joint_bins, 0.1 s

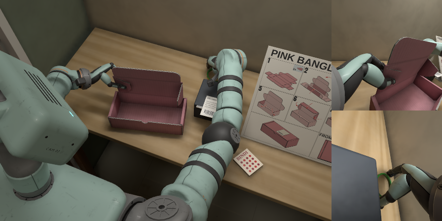R joints 72 20 -26 34 72 -62 -24, 723 -143 794, 13 -12 -99, 67 74 0, 81, tips 12 -10 103, 18 88 104, 3 90 106. L joints 20 13 -1 118 68 -72 56, 510 94 898, 11 -85 -52, -99 -4 -13, 2, tips 12 -22 104, 18 -37 103, 4 -36 102. Torso joints 200. Base. Camera -44 -327 1743, 49 26 -83, 40 -92 -5

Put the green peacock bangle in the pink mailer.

128 128 128 128 128 128 128 194 128 132 127 128 124 128 128 124 128 128 128 128 128 128 128 128 0 128 128 128 128 128 128 128 128 128 128 128 128 128
